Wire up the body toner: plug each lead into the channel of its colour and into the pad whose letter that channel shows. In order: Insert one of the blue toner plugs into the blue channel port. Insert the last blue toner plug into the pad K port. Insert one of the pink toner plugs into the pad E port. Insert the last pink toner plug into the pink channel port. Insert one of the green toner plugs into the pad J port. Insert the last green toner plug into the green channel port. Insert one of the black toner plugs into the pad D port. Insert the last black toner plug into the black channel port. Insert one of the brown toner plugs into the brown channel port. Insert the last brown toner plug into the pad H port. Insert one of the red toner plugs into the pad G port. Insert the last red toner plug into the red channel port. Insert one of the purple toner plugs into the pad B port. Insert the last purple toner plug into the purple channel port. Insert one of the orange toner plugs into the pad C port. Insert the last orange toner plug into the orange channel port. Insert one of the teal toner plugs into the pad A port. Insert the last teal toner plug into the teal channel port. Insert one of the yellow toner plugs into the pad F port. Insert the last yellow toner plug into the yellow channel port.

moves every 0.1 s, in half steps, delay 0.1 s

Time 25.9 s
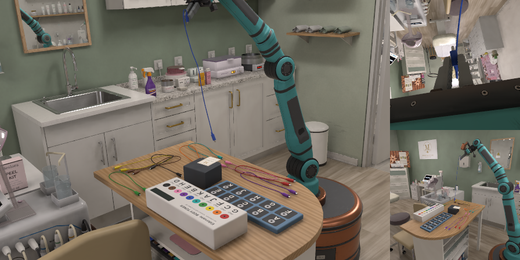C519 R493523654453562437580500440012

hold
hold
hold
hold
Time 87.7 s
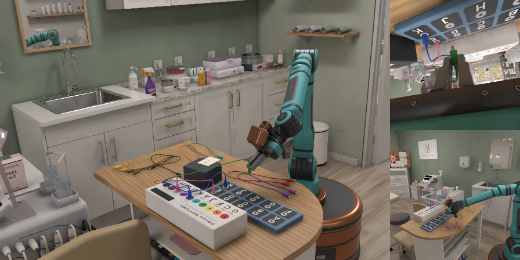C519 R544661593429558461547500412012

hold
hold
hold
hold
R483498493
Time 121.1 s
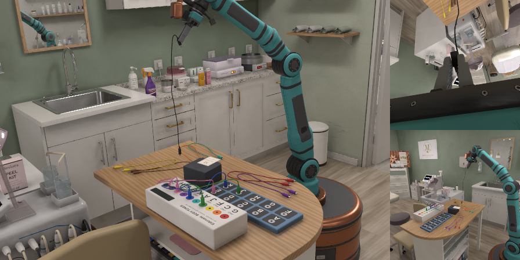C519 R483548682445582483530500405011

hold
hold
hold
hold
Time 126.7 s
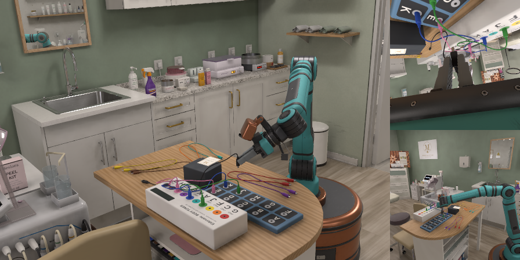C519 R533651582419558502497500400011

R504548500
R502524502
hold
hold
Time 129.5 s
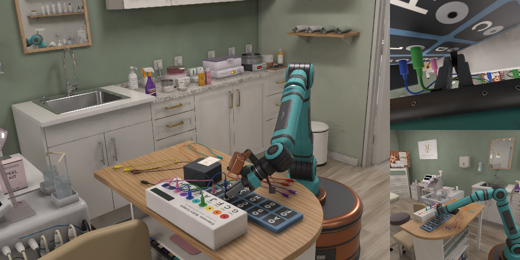C519 R520679578418558502497500400011

hold
hold
R498512502500502496500
hold
hold
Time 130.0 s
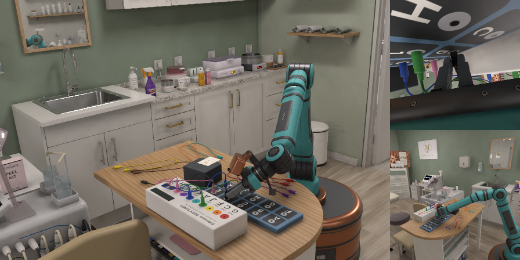C519 R520680578418557502498500400011

hold
R496504504
R496498504500500496510
R496496504500500496508
hold
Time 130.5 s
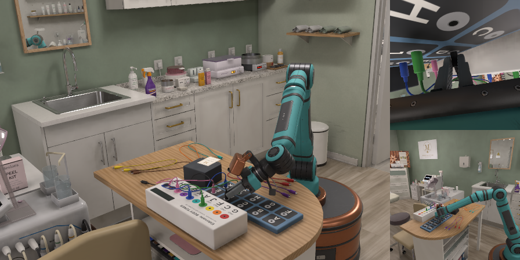C519 R520680578418557503497500400021

hold
R506490504
R520476501500498498500
R536454499500494496500
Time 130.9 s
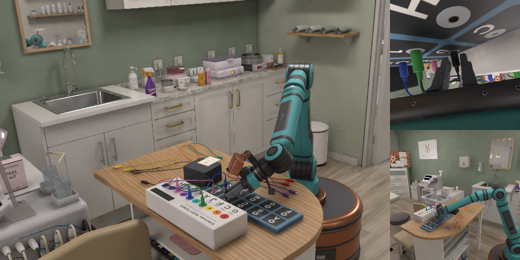C519 R520679578419558502497500400019

R544420497500478488500
R538398497502462480509
R514398506504446470500
R487412517506436466500
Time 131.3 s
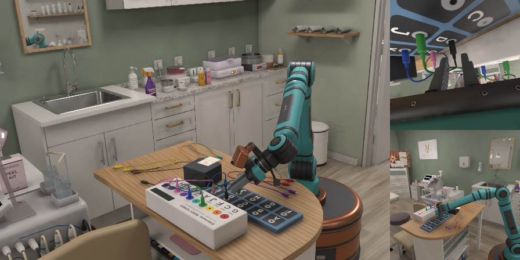C519 R525671577421562496505500400028

R460438531508432465500
R444458541509430467500
R432476550512432468500
R424488557514434471500
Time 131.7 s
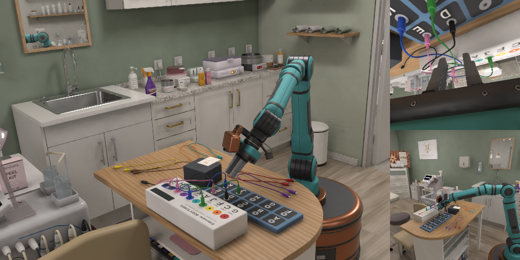C519 R522660581439576475539501408028

R419494563519434474500
R413500572522430474500
R406502579527428475500
R406504580528428476500
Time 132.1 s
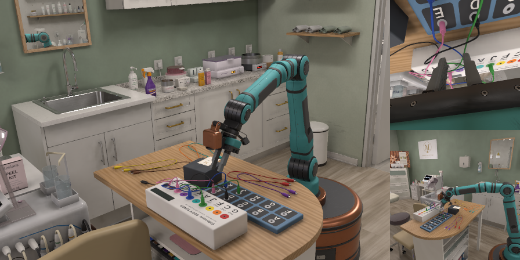C519 R510659590463586466568501427028

R413504577528434481500
R428504564524444485500
R446502550520458491500
R468500531513474494500
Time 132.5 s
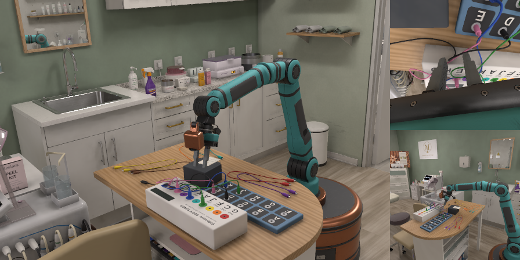C519 R496660602485594470590500456028

hold
R496498506
hold
hold
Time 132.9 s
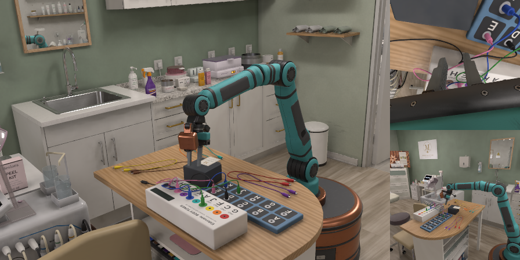C519 R491660606491596473594500467028

hold
hold
hold
R504498499
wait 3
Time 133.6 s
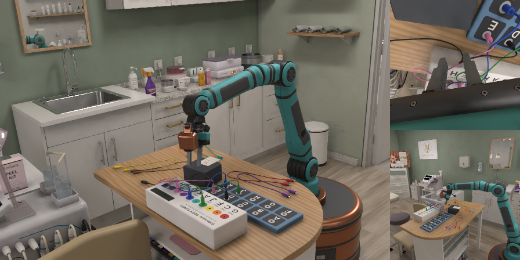C519 R491660605491596474594500467028

hold
R481502513506482500500
R460506525516464497500
R431514538526442495500
R410520548532430495500
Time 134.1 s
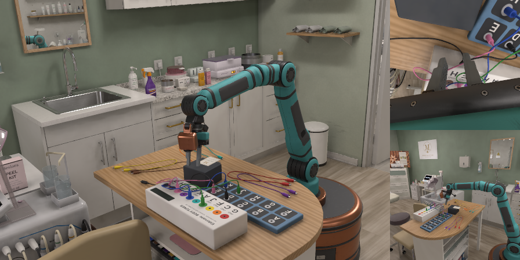C519 R489660607493597475596501473028

R397522555536420499500
R393522557538416502500
R389522559538414508500
R388520558537414511500
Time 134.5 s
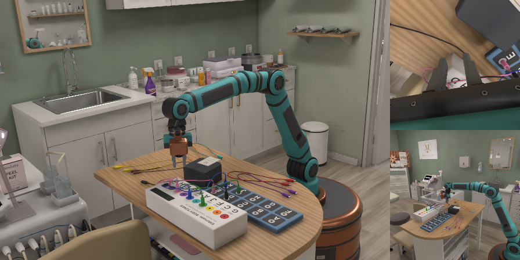C519 R475664614500600492599501513028

R385520558535416517500
R383518556535416520500
R386518551531420523500
R394514544527424525500
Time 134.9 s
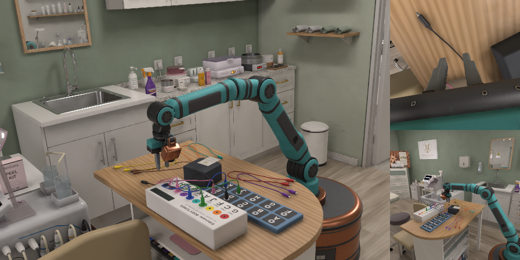C519 R454668624491599512580500560028

R409512536520436522500
R430508529514450520500
R458504518508468514500
R480500509
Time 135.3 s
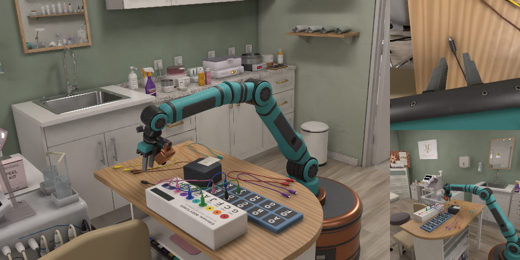C519 R440670630475596516555500583028

hold
hold
hold
R502512499508502514500
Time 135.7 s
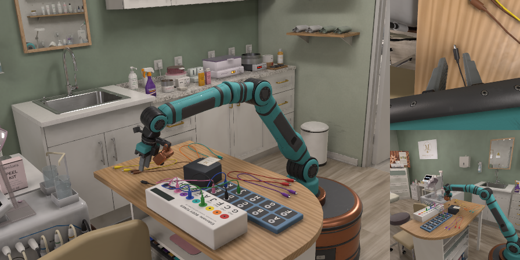C519 R438671630472595516551500586028

R500530500516504528500
R502554499524504539500
R502568499526504543500
R502572499521502534500
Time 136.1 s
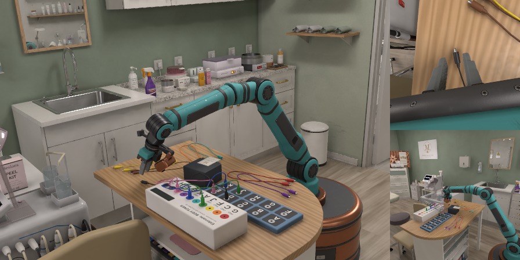C519 R438677630458587526553500585028

R502564499514502522500
R502544499
R503526501
hold
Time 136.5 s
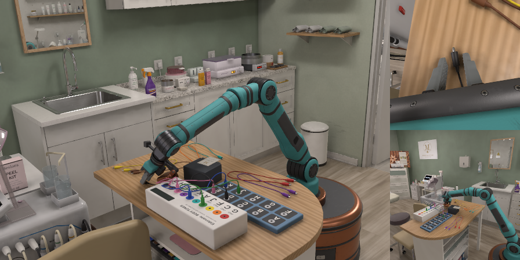C519 R438686630450581532554500584028

hold
hold
R500498500500500500472
hold
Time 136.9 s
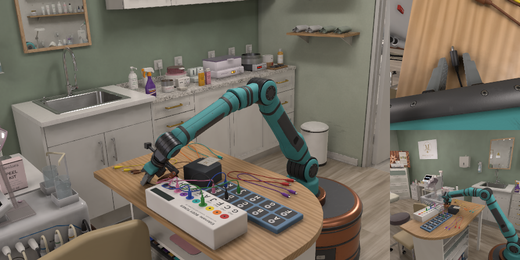C519 R438687630450581532554500584028

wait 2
R503496501
R503484501
R503466501
R501438502
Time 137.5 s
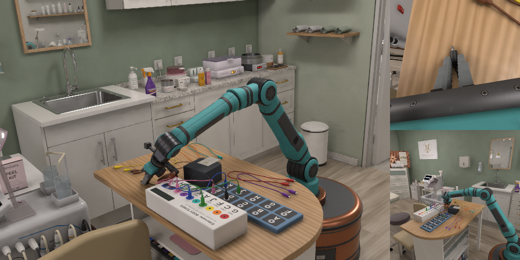C519 R438687630450581532554500584011

R501420502
R501432502
hold
R503482501
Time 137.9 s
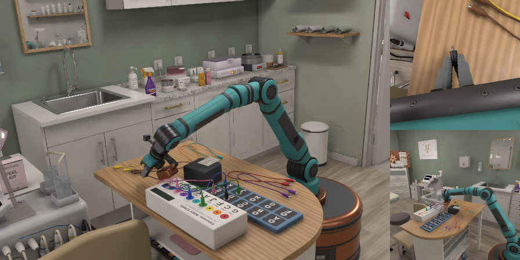C519 R438677630450581532554500584011

hold
hold
hold
R510492494492512491500
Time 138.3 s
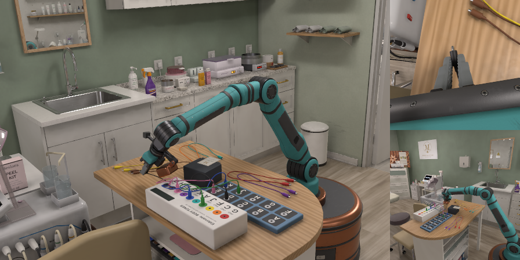C519 R438675630450581532554500584011

R517490486484526479500
R527486475471542466500
R534484464464554459500
R538480457455560456500
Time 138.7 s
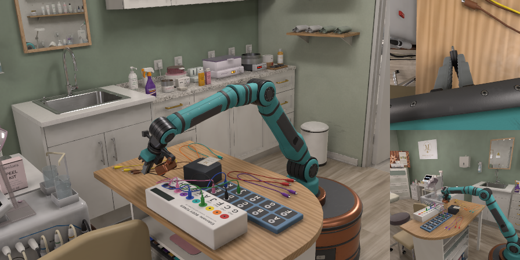C519 R440674628463588530565501576011

R539476453449562457500
R538474453446564461500
R535474451443564466500
R534472448440564471500
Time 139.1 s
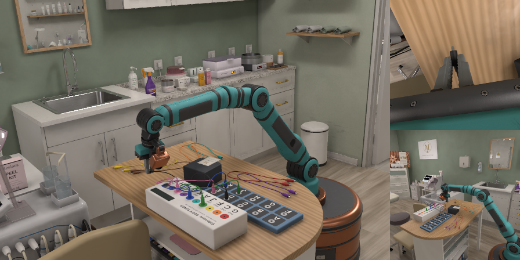C519 R447671620494599509589501546011

R532470447436564476500
R529466445433564483500
R526466445432566489500
R523464446431566495500
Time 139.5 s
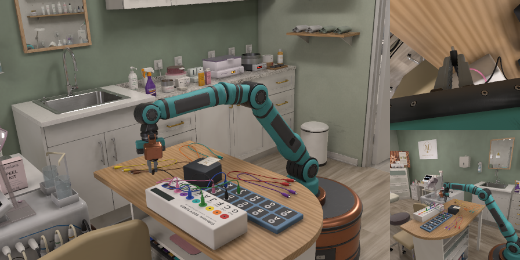C519 R450667612503598480598501518011

R519464448432566499500
R516462449432564507500
R514462451434564513500
R512462454438562518500
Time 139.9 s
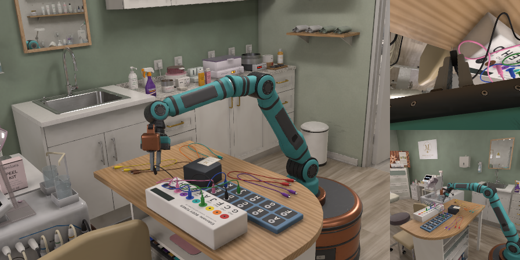C519 R453662604491585448599500483011

R512464461445558520500
R510470470453550518500
R507476480465540516500
R504484489476526511500
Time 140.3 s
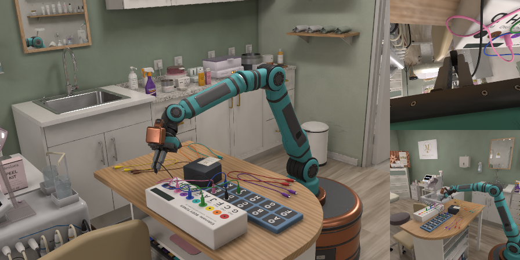C519 R454657597463563432588500452011

hold
hold
hold
hold
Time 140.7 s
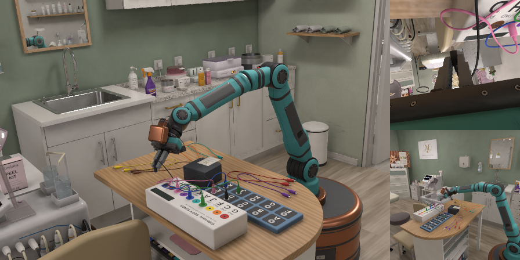C519 R454656597458559431585500447011

R520496483
R537498465
R555502445
R561508439
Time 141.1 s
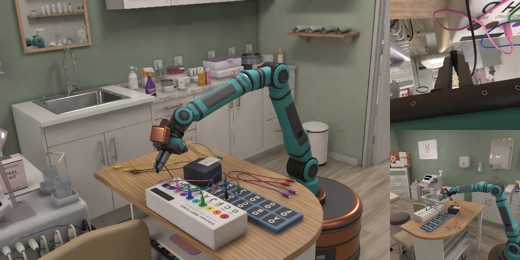C519 R457656594458559431585500447011

R551522449
R532534468
R516538488
R505534497
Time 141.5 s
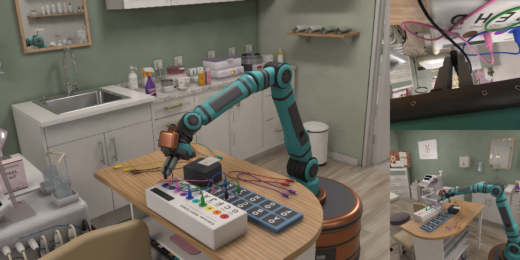C519 R464661586457559431585500447011

R503528501
R502522499
R500522500
R500524500
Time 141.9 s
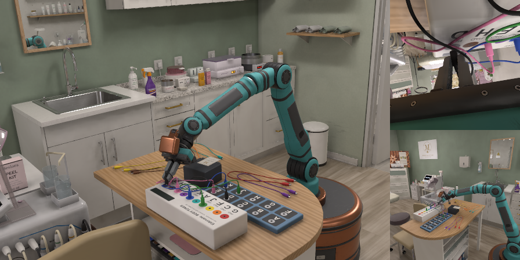C519 R465664586457558431585500447011

hold
R502520499
hold
hold
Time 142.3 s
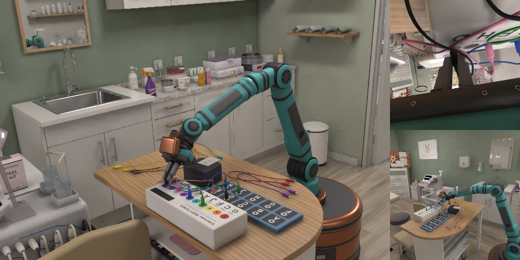C519 R465665586457557430585500447011

hold
hold
R502506499
R502502499503498498510
R502500499503498498508
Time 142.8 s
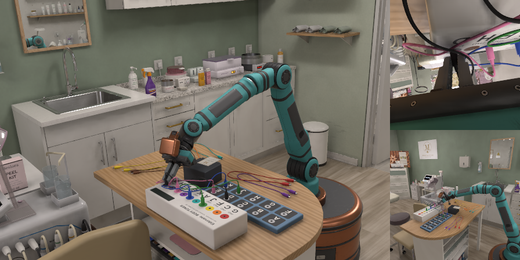C519 R464665586457558431585500447011

hold
R502492503500500500500
R503490505500500500500
R513474518502496499500
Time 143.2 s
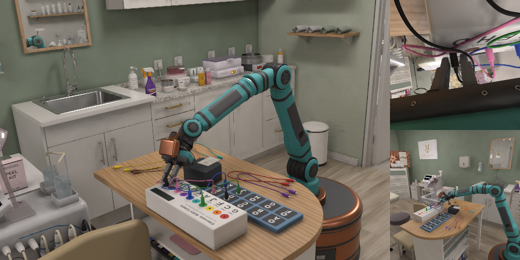C519 R465666586458559431585500448019

R524448532505490497500
R532416537515468493500
R530396536526448489500
R518406533536428487500
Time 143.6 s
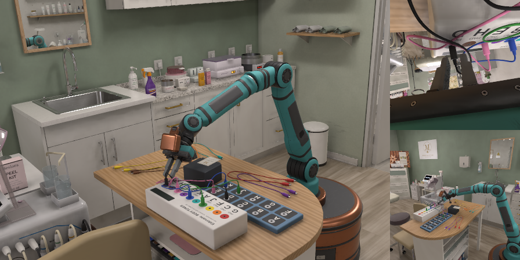C519 R467660589462561430588500452019

R503430540543420489500
R488460557546416493500
R475486571547414498500
R463508585546414501500
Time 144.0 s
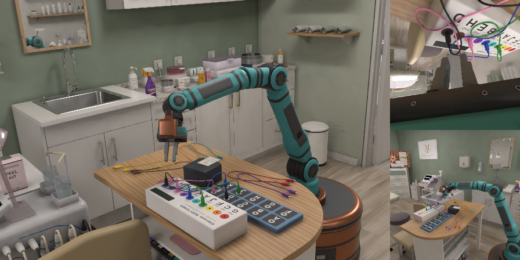C519 R468648596496578438600501495019

R454524594546412506500
R446536600545414511500
R442540603543414517500
R438542605540414523500
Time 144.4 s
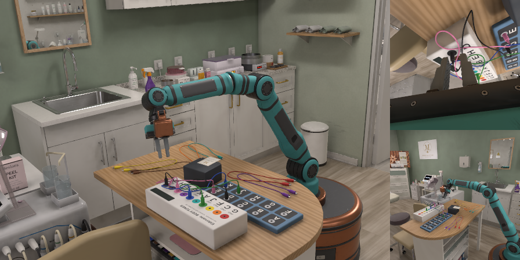C519 R462651608514590458594501535019

R435540606540414527500
R432540604536414533500
R430540603533414535500
R427540600529414539500
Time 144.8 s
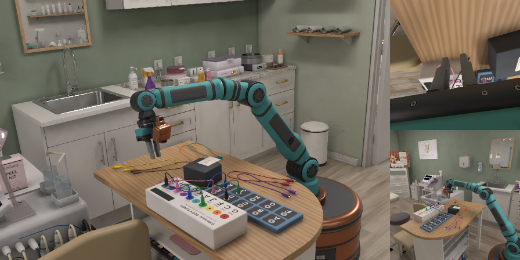C519 R452657624514598485569501573019

R426538598524414542500
R424538596517414545500
R425536592512414547500
R429534587508416546500
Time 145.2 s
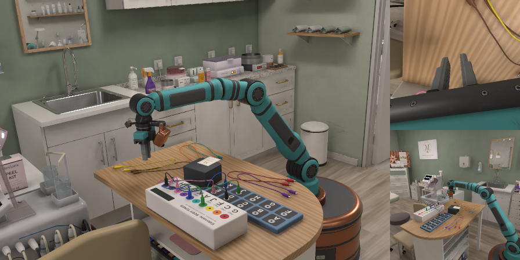C519 R439665642493600501524501597019

R433530580504422544500
R444526564501434536500
R456520548497450530500
R472510529497468520500
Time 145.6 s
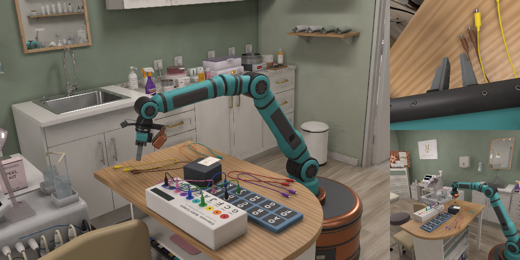C519 R428670653472596495484500599019

R487504516
hold
hold
hold
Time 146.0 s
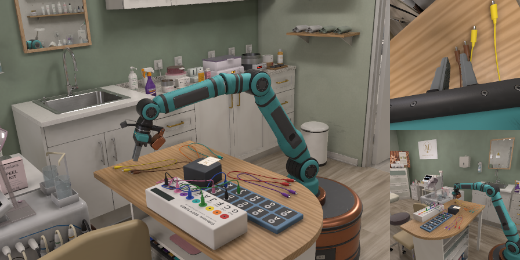C519 R426671656467594491474500596019

hold
R504512501496502514500
R506528502492502529500
R509552505488504542500
R509566505488504544500
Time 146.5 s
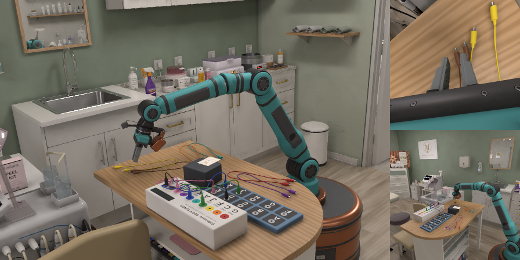C519 R425673656462592490474500597019

R509570504491504535500
R506564501493502521500
R506544501
R504524501
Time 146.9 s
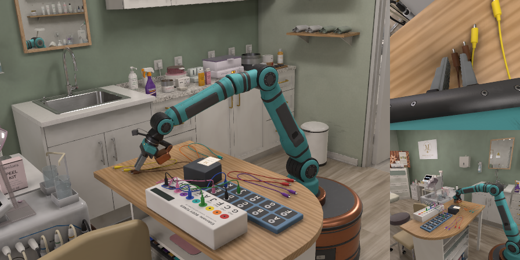C519 R426684657444582486476500597019

R504512501500500502500
R500510500500500500481
hold
hold
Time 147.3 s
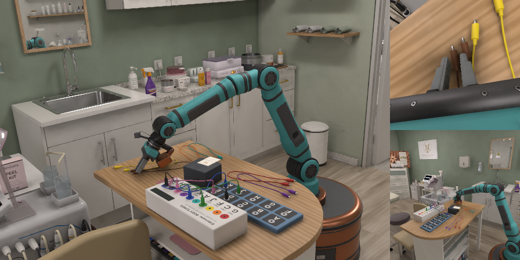C519 R427686657442581486476500597012

hold
R498498500
R498484500
R498460500
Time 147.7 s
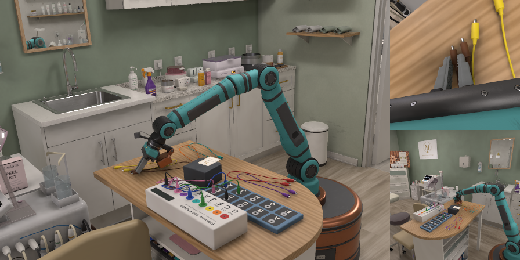C519 R427686657443581486476500597011

R502428500
R504420501
R506442501
R502470499
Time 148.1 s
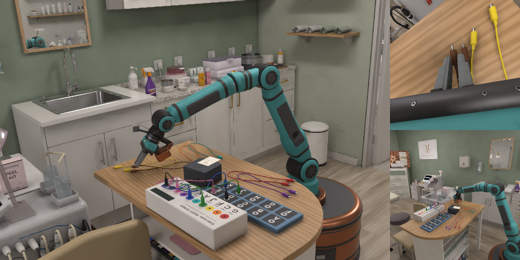C519 R427677657443581486476500597011

hold
hold
hold
hold
hold
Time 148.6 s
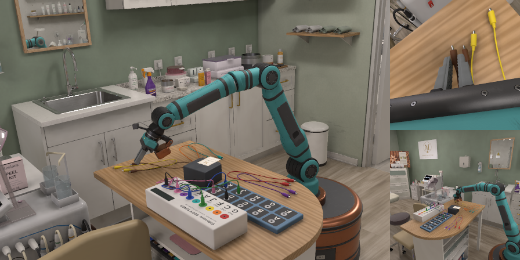C519 R427675657443581486476500597011

R502466500
R504434501500504498500
R513392507501514494500
R522368511503530488500
R537358519502550480500
